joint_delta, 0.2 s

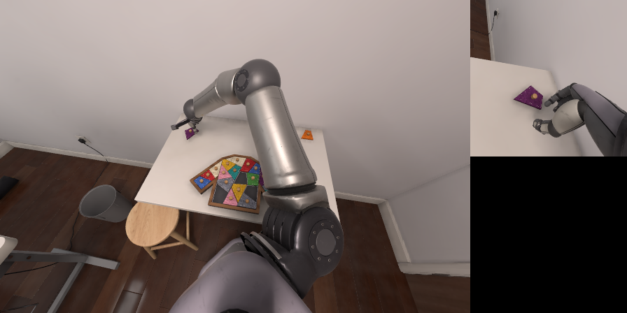R joints 122 25 18 81 90 25 -105, 630 -237 71, 0 0 -100, 96 -28 0, 18, tips 12 18 104, 12 61 106, 6 37 62, -8 34 55. Torso joints 720. Base. Head -40 55. Camera 106 -47 601, 43 -36 -82, -64 -77 0

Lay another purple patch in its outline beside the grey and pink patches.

R390460560324592546423501t500500500i500500500m500500500r500500500 B500500500 E501500
